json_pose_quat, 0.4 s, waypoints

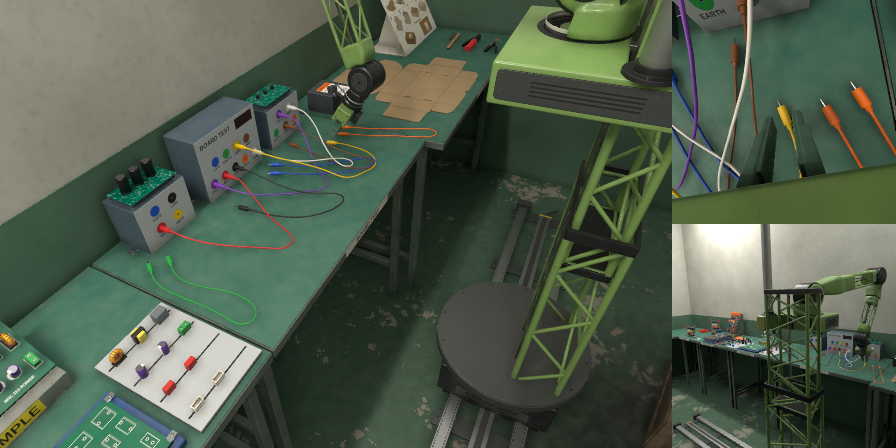R 707 -99 38, 50 4 -87, 8 -100 0, 22. Base. Camera 40 1041 790, 39 -65 -65, -88 -47 -5
{"arm": {"position": [0.707, -0.099, 0.038], "rotation": [0.010, -0.965, -0.041, -0.257], "gripper": 0.022}, "base": [0.000, 0.000, 0.000]}

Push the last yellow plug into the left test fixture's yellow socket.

{"arm": {"position": [0.713, -0.097, 0.016], "rotation": [0.028, -0.959, -0.114, -0.256]}}
